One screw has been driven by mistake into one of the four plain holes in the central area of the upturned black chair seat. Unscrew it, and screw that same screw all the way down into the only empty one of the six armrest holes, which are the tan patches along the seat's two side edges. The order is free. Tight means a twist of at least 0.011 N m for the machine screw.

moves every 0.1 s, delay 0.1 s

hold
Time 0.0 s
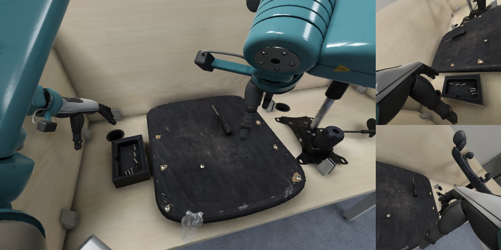C544 R533560319500600500552500586096t515488623i521606624m504606625e582515258 L433592340500600500448500414096t515512623i523394624m506394625e464493315

hold
Li501500500
L500500500i502500500m501500500
Li502500500m502500500
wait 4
L501500500i501502501
R502500499 L507501501500502500500t500495501i500509501m500506500
R503500497 L515502502500504500500t500489501i500514501m500512500
R506500494 L523504502500508500500t500488501i500512500m500512500
R509500491 L528505502500513500500t500487500i500510500m500512500
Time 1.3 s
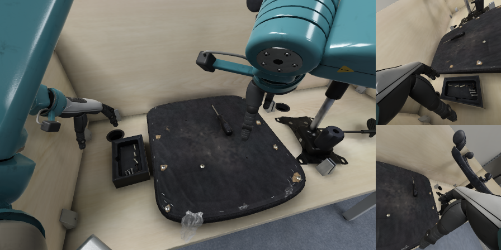C544 R534560319500600500552500586096t515488623i521606624m504606625e584515258 L437593341500600500445500417085t515504624i523407626m506402625e468493314

R512500488 L532505502500520500500t500488500i500511500m500512500
R515500486 L535505502500524500500t500488500i500511500m501512500
R517500483 L536506502500526500500t500488500i500511500m501512500
R519500481 L535506501500527500500t500489500i500512500m500512500e511505498
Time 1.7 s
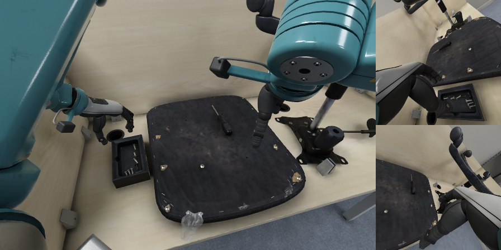C544 R539560313500600500552500586096t515488623i521606624m504606625e591515253 L451595341500600500423500437056t515489624i523420626m506417625e475496312

R520500480 L535507499500528499500t500490500i500507500m500512500e503499498
R520500480 L535508498500527499500t500491500i500506500m500505500e500497498
R521500479 L535508498500527500500t500497500m500504500e499498499
R521500479 L535509497500527500500t500497500e501501500
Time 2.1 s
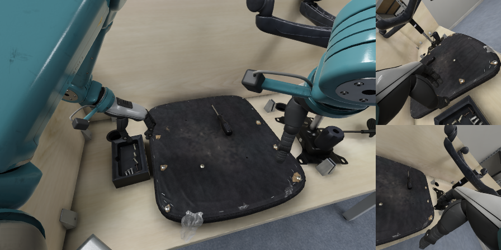C544 R548560305500600500552500586096t515488623i521606624m504606625e600515245 L466599341500600500404500473033t515478625i523430626m507429625e476495312

R520500480 L534510496500527499500t500497499i500503499m500504499e503505502
R519500481 L533511496500527499500t500498500i500501500m500501500e508509502
R517499483 L533511497500527500500e520515499
R515500485 L533513495500527500500e531523496
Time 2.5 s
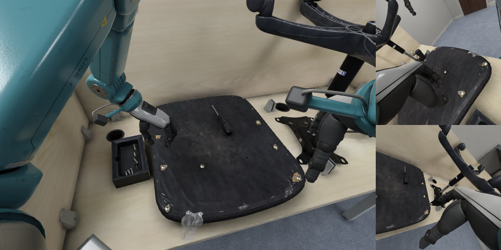C544 R556560296500600500552500586096t515488623i521606624m504606625e608516237 L481603339500600500401500513028t515475624i523432625m507432625e481499312

R513500488 L533514494500527500500e535527493
R511500490 L532515495500527500500e531528493
R507500493 L531516495500527499500e526527493
R504501496 L529516495500527499500e521527495
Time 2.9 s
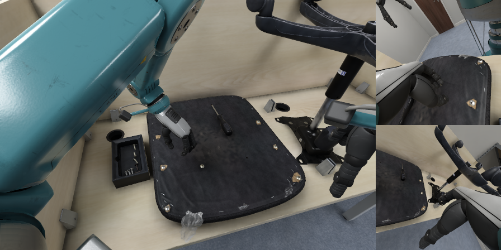C544 R561560291500600500552500586096t515488623i521606624m504606625e612517231 L495609337499600500414500551029t515475624i524432626m507431625e494511309

R502500498 L526514496500525500500
L522512497500523500500
L518510497500520500500
L515509498500516499500
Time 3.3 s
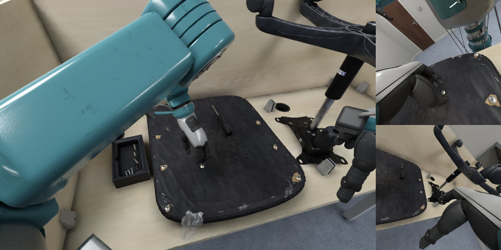C544 R562560290500600500552500586096t515488623i521606624m504606625e612517231 L505615336500600500438500579029t515475624i524432626m507431625e500520307

L512507498500511499500
L509505499500507500500
L504503499500504500500
L501501500
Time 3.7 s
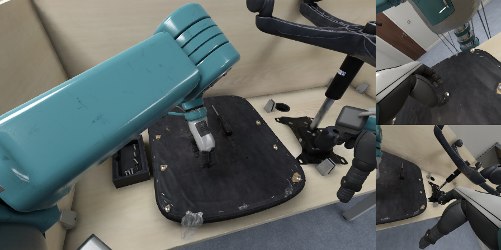C544 R562560290500600500552500586096t515488623i521606624m504606625e612517231 L510618335500600499451500587029t515475624i524432626m507431625e501524307

hold
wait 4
L500501500
L500503501501500500500
L501505501
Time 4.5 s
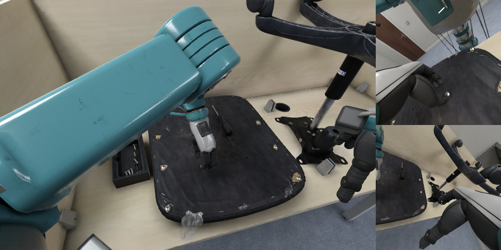C544 R562560290500600500552500586096t515488623i521606624m504606625e612517231 L510618335500600500452500588029t515475624i524432626m507431625e501524307

L501505501
L501505501
L500506502
L500506501
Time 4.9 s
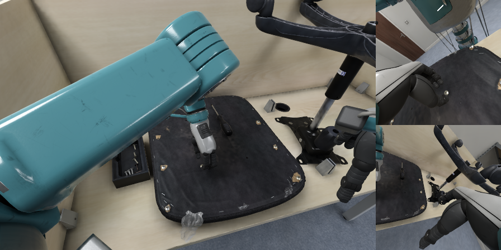C544 R562560290500600500552500586096t515488623i521606624m504606625e612517231 L511620335500600500452500588029t515475624i524432626m507431625e501526308

L500505501
L500505500
L500505500
L500505500
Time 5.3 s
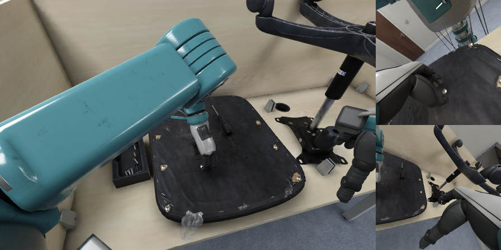C544 R562560290500600500552500586096t515488623i521606624m504606625e612517231 L510623336500600500452500588029t515475624i524432626m507431625e501527308

L500504500
L500503500
L500502500
L500503500
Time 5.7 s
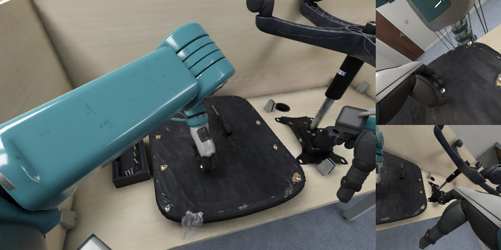C544 R562560290500600500552500586096t515488623i521606624m504606625e612517231 L510624336500600500452500588029t515475624i524432626m507431625e501528308

L500503500
L500503500
L500503500
L500500500i500499500
hold
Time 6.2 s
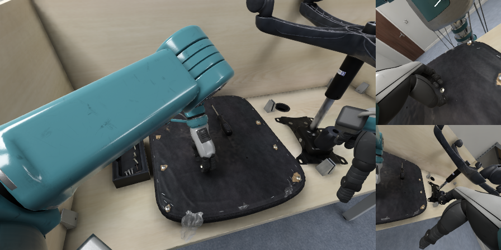C544 R562560290500600500552500586096t515488623i521606624m504606625e612517231 L511625336500600500452500588029t515475624i523432626m507431625e501529309

hold
hold
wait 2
L501500499500510501500t500498500i500502500m500501500
L502499499500520501500t500495500i500506500m500505500
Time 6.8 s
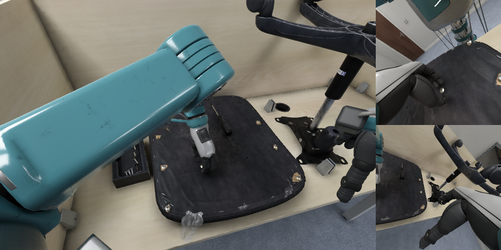C544 R562560290500600500552500586096t515488623i521606624m504606625e612517231 L511625336500600500456500590029t515475625i524431626m507431625e501530308

L502499499500524500500t500495500
L501500500500522500500t500495500i500506500m500505500
L500502500500514500500t500495500i500506500m500505500
L501504501t500496500i500506500m500505500
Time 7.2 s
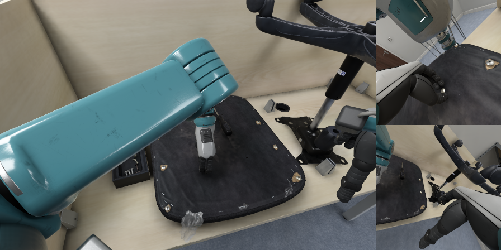C544 R562560290500600500552500586096t515488623i521606624m504606625e612517231 L511625335500600500485500599016t515469625i524439626m507438625e503533307

L500504500t500495500i500506500m500505500
Lt499495500i500507500m500505500
L500505501t500495500i500507499m500505500
Lt500497500i500507499m500506500
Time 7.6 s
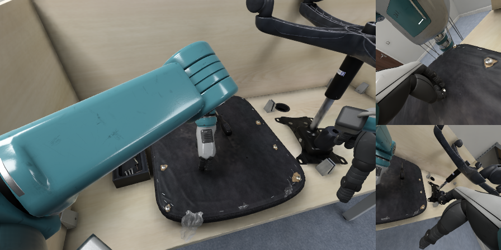C544 R562560290500600500552500586096t515488623i521606624m504606625e612517231 L511625335500600500485500599005t515464625i524444626m507444626e503534307

Lt500500499m500506500
L499505501500498500500t500494498i499505498m500502498
L499505501500488501500t500493498
L498505501501477501500t500492498i498505498m500501498
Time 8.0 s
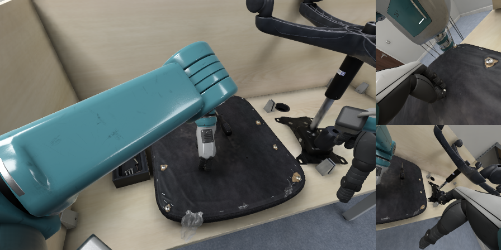C544 R562560290500600500552500586096t515488623i521606624m504606625e612517231 L511625336499600500479500598000t515462624i524448625m507448624e502533308

L499505500501470500500
L499505500500467500500
L499505500500466500500
L499504500500468500500
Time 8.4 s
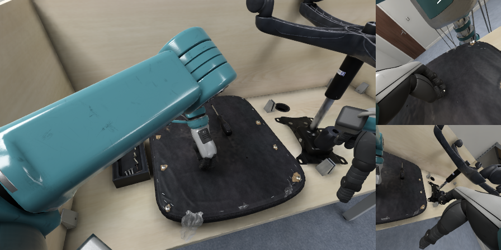C544 R562560290500600500552500586096t515488623i521606624m504606625e612517231 L511625336499600500439499579000t513461624i523450625m507447624e501528308

L499503500500479500500t503498499i500498500m500499500e502496497
L499501500t502504500i501490501m500493501
L499500500t502509501i502488501m500490501
L500499500500502500500t501509501i501489501m500490501
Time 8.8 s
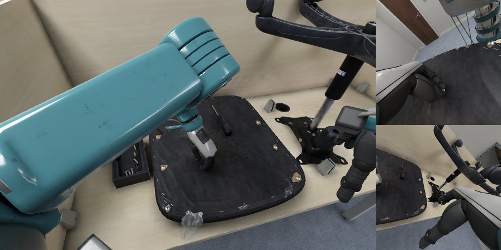C544 R562560290500600500552500586096t515488623i521606624m504606625e612517231 L511625335499600500425499567007t515464624i524443625m507441625e502526307

L500499500500514500500i500492500m500495501
L500499500500525500500i499496500e498507504
L500500500500519500500i499499500
L500500500500507500500
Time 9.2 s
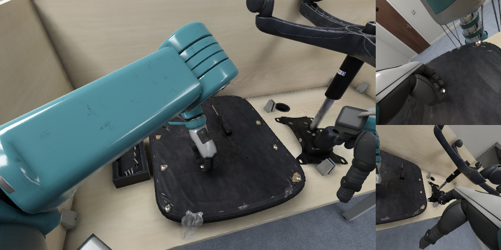C544 R562560290500600500552500586096t515488623i521606624m504606625e612517231 L511625335500600501444499583019t515470624i524435626m507436626e501528308

L500500500
hold
hold
hold
L507500499t500498499i500502499m500502499
